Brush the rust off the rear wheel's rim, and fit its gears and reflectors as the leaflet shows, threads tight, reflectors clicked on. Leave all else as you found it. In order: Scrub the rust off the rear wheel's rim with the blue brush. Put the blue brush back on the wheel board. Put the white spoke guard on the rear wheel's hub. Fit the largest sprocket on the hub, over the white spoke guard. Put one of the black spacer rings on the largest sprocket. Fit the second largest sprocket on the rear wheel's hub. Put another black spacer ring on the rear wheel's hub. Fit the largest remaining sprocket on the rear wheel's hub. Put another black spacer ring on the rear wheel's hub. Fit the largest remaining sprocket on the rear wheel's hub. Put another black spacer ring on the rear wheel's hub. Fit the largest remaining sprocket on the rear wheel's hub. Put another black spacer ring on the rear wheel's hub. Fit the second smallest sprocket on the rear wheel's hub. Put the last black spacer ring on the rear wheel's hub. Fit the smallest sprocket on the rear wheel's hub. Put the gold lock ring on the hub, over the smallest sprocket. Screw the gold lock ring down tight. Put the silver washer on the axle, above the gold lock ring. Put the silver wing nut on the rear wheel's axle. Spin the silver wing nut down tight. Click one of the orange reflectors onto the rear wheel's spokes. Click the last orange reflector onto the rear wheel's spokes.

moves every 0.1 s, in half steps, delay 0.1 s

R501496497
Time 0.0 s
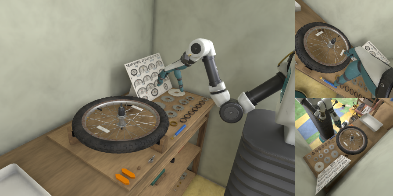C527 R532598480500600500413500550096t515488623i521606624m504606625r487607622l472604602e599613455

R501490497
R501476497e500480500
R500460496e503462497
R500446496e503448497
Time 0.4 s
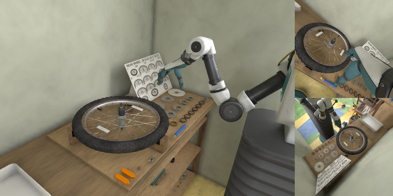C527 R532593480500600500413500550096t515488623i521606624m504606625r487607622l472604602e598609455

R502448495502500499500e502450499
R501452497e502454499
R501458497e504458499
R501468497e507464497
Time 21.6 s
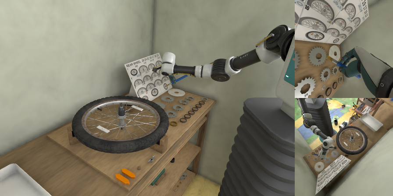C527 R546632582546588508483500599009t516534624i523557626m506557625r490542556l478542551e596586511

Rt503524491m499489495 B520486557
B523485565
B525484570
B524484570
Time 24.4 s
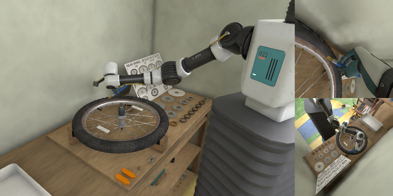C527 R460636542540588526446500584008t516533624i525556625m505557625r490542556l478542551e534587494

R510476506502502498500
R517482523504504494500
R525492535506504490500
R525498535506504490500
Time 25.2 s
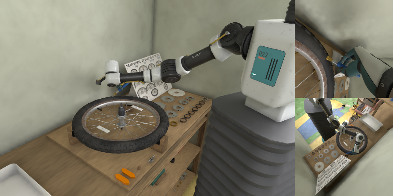C527 R465633550547584528449500586009t515533625i525556625m506557625r490542556l478542551e534584496

Rm499491496
Rt503523492i496487495 B500500501
Rt503524491 B501502509
Rm499490495 B503505521
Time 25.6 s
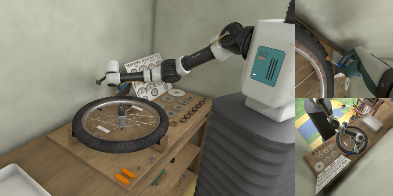C527 R465633550547584528449500586009t515533624i523556626m506557625r490542556l478542551e533584495

B504505525
Rt503523491 B503503517
hold
hold
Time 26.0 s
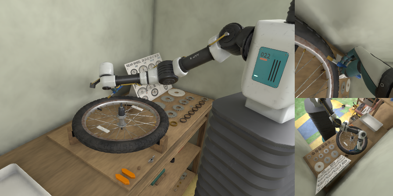C527 R457633539546583531444500583009t516533624i523557626m506557625r490542556l478542551e529584489

hold
hold
hold
hold
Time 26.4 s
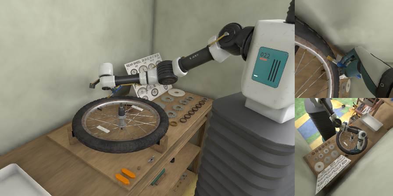C527 R457633540546584531444500583008t516533624i523557626m506557625r490542556l478542551e529584489

hold
hold
hold
R509498507502500498500t502523491
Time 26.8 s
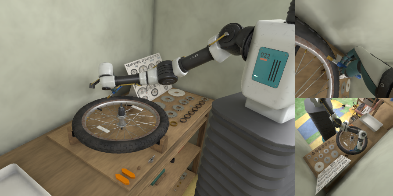C527 R457633539546584531444500583008t516533624i523557626m506557625r490542556l478542551e529584489

R515502514502502496500
R515508514502502496500
R510512505
R506508501
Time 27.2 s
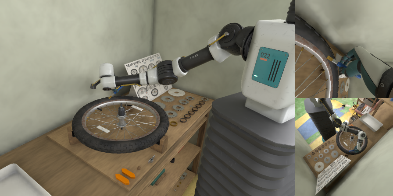C527 R459635542548582531445500583008t515534624i523557626m506557625r490542556l478542551e529585488

R504500498
hold
hold
hold
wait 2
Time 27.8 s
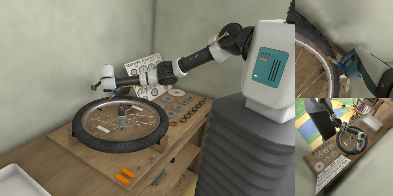C527 R459636542548582532445500583008t515534624i523557626m506557625r490542556l478542551e529585488

hold
hold
hold
Rt501523491
R504494498
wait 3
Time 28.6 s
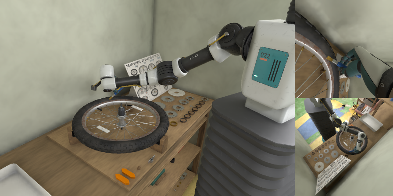C527 R459636542548582532445500583008t515534624i522557626m506557625r490542556l478542551e529585488

R528512505500512500500
R551526511500524500500
R569522513500532500500
R575504510500536500500
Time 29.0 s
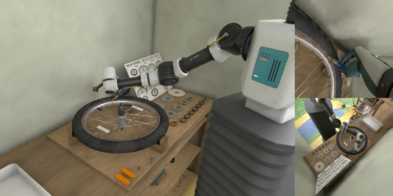C527 R468640544552582524457500590008t515534624i522557626m506557625r490542556l478542551e532586491

R580496504500538500500
R581496498500538498500
R581494492500538498500
R580494486500538498500
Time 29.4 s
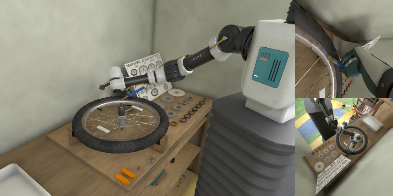C527 R484640543556582510483500599008t514534624i522557626m506557625r490542556l478542551e541585502

R578496480500538500500
R575496473498538500500t502522492
R573494469498538498500
R570492465498538498500
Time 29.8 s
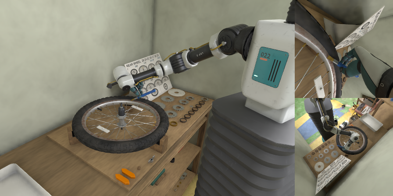C527 R499640538556583495510499599008t514533624i522556626m506557625r490542556l478542551e548575515

R553484469498530498500
R539474476498522500500
R528472479498518500500t502521492i499488495
R518478482498512498500
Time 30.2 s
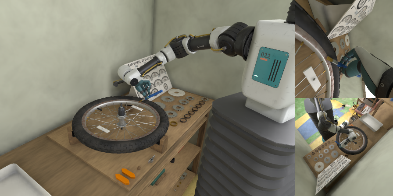C527 R508638533555582485527499596009t514533624i523556626m506557625r490542556l478542551e545553522

R507486489
hold
Rt503523492
hold
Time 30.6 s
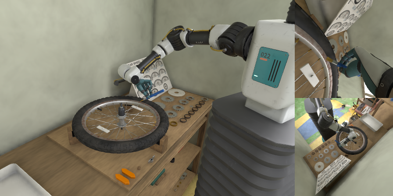C527 R509637532555582483529500596009t514533624i524556625m506557625r490542556l478542551e543549522

hold
R482494514500488500500
R463494528500476502500
R455498530500472500500
R442496532502468500500
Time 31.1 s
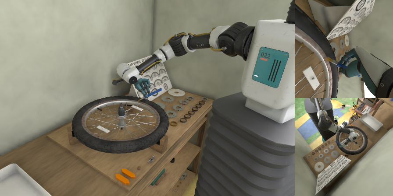C527 R503636536556582489519501598009t514533624i524556625m506557625r490542556l478542551e547564520

R433498527502462500500
R427496523502460500500t504522492
R424496517502458500500
R423498510502458500500
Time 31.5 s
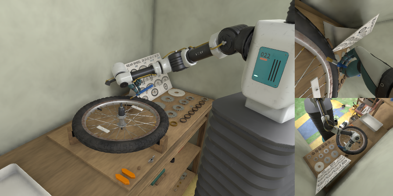C527 R489636543557582503494501600009t515533624i524556625m506557625r490542556l478542551e542581507

R421496506502458500500
R422496498502458502500
R420498492502458502500
R421502486502458502500
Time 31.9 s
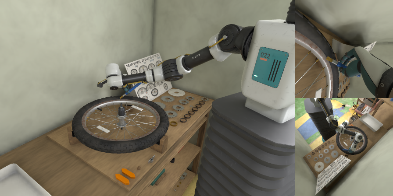C527 R472636545554582520465501594009t515533624i524556625m506557625r490542556l478542551e533585494

R433506485502466502500
R480514494502488502500
R530516505502512502500
R563510510500528502500
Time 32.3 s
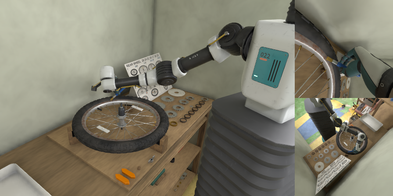C527 R463639543550582528451500587009t515533624i524556625m506557625r490542556l478542551e529585488

R575500510500534500500
R580496506500536500500
R583496498500538500500
R581494492500538500500
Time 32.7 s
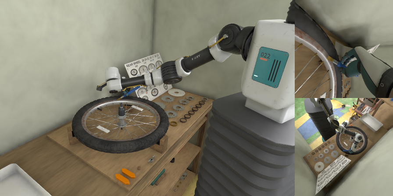C527 R478640545555582515473500596009t515533624i524556625m506557625r490542556l478542551e539585499

R580494486500538498500
R576494480498538498500
R575496475498538500500t504523491
R575494469498538500500
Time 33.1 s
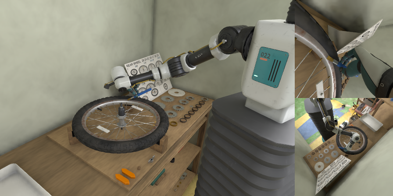C527 R494640541557582500500500600009t515533624i524556625m506557625r490542556l478542551e547578512

R570492467498538498500
R553482469498530498500
R537474476498522498500t504524491i497487495
R528470479500516498500
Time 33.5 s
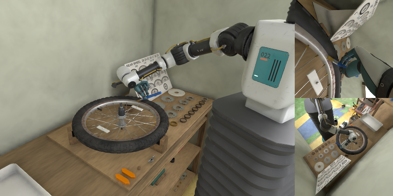C527 R506639535555582487523500597009t515533624i524556625m506557625r490542556l478542551e547560521

R518478484500512500500
R507486491498506500500
hold
hold
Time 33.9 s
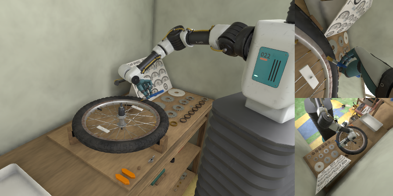C527 R509637532555582483529500596009t515533624i524556626m506557625r490542556l478542551e543549522

hold
hold
hold
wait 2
R485492511500490500500
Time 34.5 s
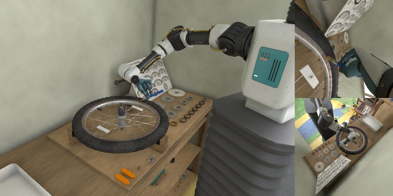C527 R509637532555582483529500596009t515533624i524556626m506557625r490542556l478542551e543549522

R468492519500480500500
R462498520500476500500
R451498525502470502500t503523491
R439498526502464502500
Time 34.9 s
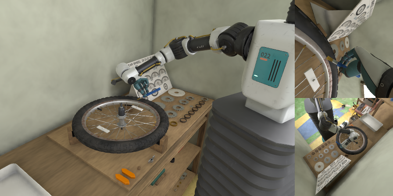C527 R502636537557582490516501599009t515533624i524556626m506557625r490542556l478542551e547568518

R431496523502462500500
R426498519502460500500
R424498515502458500500
R423496508502458500500
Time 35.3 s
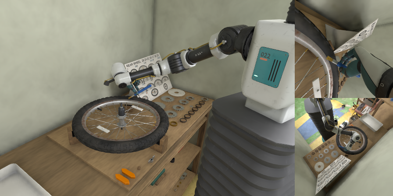C527 R486636543557582506489501599009t515533624i524556626m506557625r490542556l478542551e541582505

R423496502502458500500
R422496496502458500500
R423500488502460502500
R423504482502460502500
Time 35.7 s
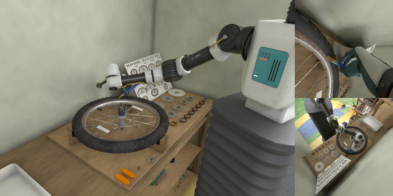C527 R470636544553582522461501592009t515533624i524556626m506557625r490542556l478542551e532585493

R461512490
R510518501500502500500
R551514509500524502500
R571504509500532502500
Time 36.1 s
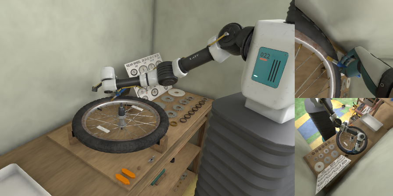C527 R464640543551582527453501588009t515533624i524556626m506557625r490542556l478542551e531586490

R580498508502536500500
R582496502500538500500
R581496494500538500500
R580494488500538498500
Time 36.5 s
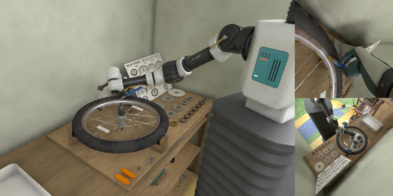C527 R480640544555582513477500597009t515533624i524556626m506557625r490542556l478542551e540585502

R578494482498538498500
R577494476498538500500
R573496471498540500500
R572494467498540498500
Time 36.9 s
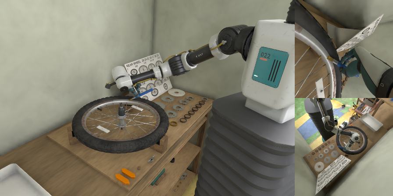C527 R496640540556583498504500600009t515533624i524556626m506557625r490543556l478542551e548576514

R560486468498532498500
R545474472500524498500
R535468475500520498500
R522476480498514498500
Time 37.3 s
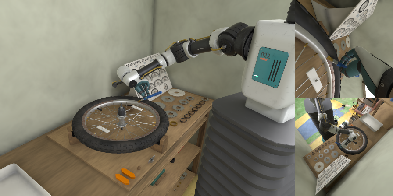C527 R507638533555582487525499597009t515533624i524556626m506557625r490543556l478542551e546556522

hold
R502492496
hold
hold
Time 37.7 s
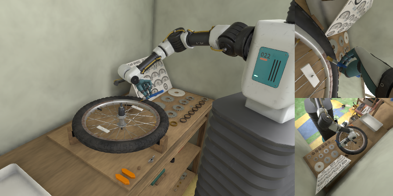C527 R508637532555582483529500596009t515533624i524556626m506557625r490543556l478542551e544551522

R485488505498490504500
R465484509495478506500
R448480513493470507500
R442482514493466507500
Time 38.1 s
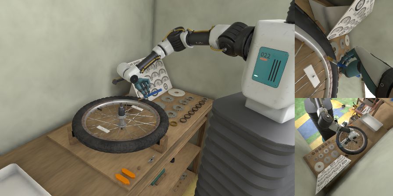C527 R503635533555583487519503598009t515533624i524556626m506557625r490543556l478542551e544554522

R438478514493464507500
R441478510495464506500
R441476508497462506500
R443480504500462504500
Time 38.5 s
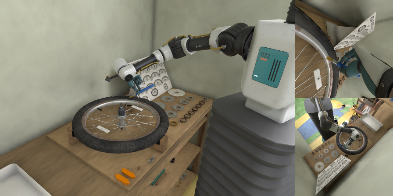C527 R490631537553585497493508599009t515533624i524556626m506557625r490543556l478542551e545564519

R444480500502462504500
R442482494502460502500
R441484490504460502500
R439488484504462502500
